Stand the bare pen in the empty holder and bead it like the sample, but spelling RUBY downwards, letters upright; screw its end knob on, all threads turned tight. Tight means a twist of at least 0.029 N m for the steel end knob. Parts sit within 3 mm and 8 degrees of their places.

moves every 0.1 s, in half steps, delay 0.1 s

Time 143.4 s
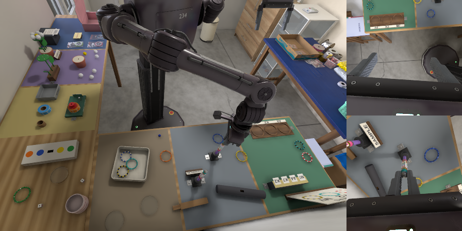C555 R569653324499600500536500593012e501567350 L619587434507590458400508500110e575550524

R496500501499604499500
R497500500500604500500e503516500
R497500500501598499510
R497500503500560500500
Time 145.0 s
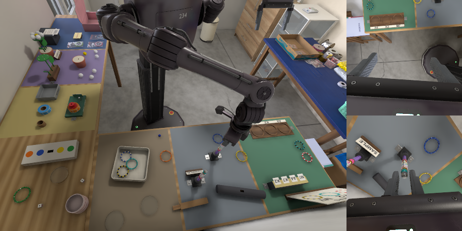C555 R569653324500600500547500588022e501565350 L619587434507590458400508500110e575550524

R496498501500394500500
R496498501500394500500e507498507
R496498501500396500500e506508503
R496500501500396500500e506506503
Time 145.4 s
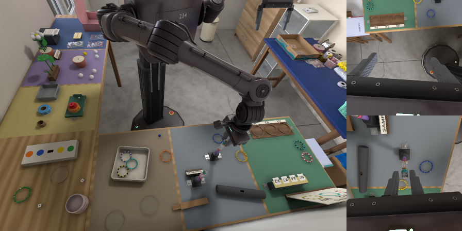C555 R569653324500600500468500595022e501561352 L619587434507590458400508500110e575550524

R497498500500394500500e507504504
R497498503500394500500e506506503
R497500503500394500500
R496500501500394500500e503500503
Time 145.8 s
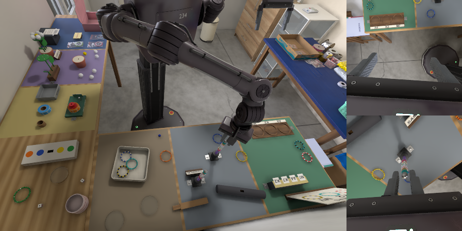C555 R569653324499600500409500542022e501562352 L619587434507590458400508500110e575550524

R496498501500394500500e503508500
R496498501500394500500e504508502
R497498500500394500500e503502503
R497498500500394500500e503502503
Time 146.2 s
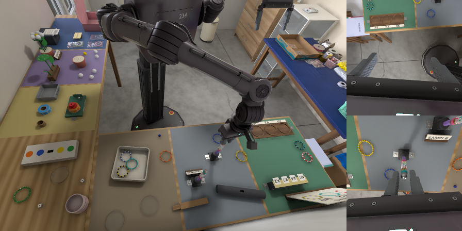C555 R569653324499600500404499472022e501562352 L619587434507590458400508500110e575550524

R497498503500394500500e506506503
R497498503500394500500
R496498501500394500500e503500503
R496498501500394500500e503508500
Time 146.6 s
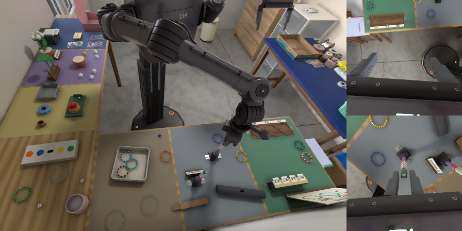C555 R569653324500600499463499407022e501561352 L619587434507590458400508500110e575550524

R496500501501394499500e504504502
R496500501500394500500e506504503
R496498501500394500500e506506503
R496498501500394500500e507504504
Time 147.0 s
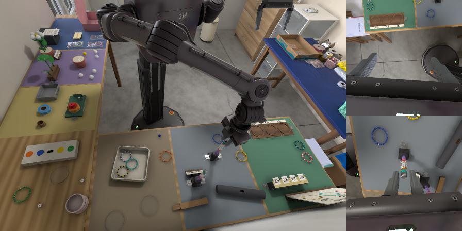C555 R569653324500600500533500406022e501561351 L619587434507590458400508500110e575550524

R496498501500394500500
R497498503500394500500
R497498503500394500500
R496498501500402500500
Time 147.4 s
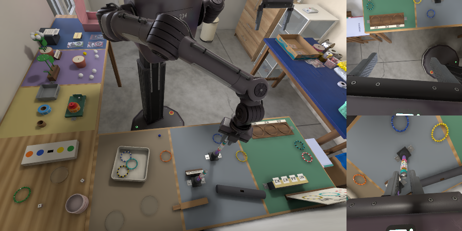C555 R569653324500600500595500469022e501558353 L619587434507590458400508500110e575550524

R496498501500440500500
R497498500500480500500
hold
R496500501500502500487
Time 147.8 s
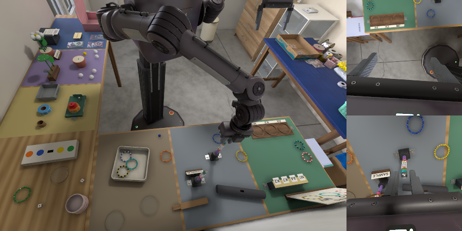C555 R569653324500600500600500506022e502555355 L619587434507590458400508500110e575550524

hold
R496498501
hold
hold
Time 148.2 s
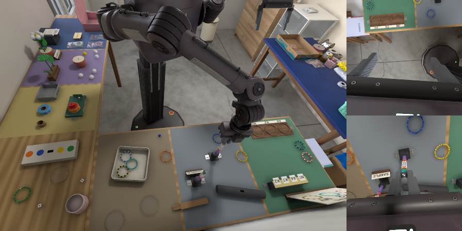C555 R569653324500600500600500506012e502555355 L619587434507590458400508500110e575550524

hold
R496498501500500500496
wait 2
R499498501500544500500
R499498501500590500500
R497498500499606499500
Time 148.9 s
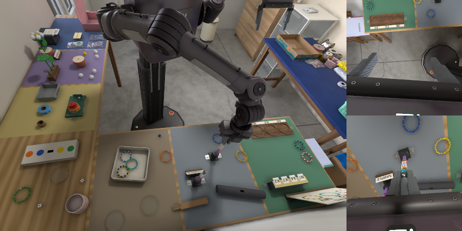C555 R569653324500600500598501482012e502556354 L619587434507590458400508500110e575550524

R496498501499604499500
R496498501500604500500
R496498501500606500500
R497500503499606499500
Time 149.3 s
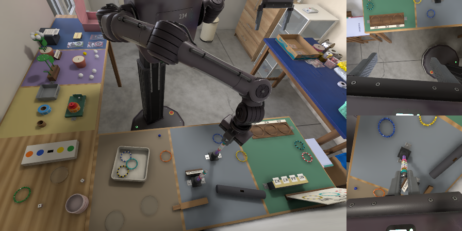C555 R569653324500600500554500416012e501561352 L619587434507590458400508500110e575550524

R497500503499606499500
R496498501500606500500
R496498501500604500500e506510503
R496498501499604499500e503496503
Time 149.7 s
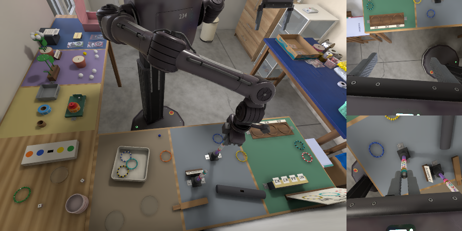C555 R569653324500600500486500401012e501567350 L619587434507590458400508500110e575550524

R496498501499606499500
R497498500500606500500e504504504
R496500501500606500500e507498507
R497498503500606500500e505498506
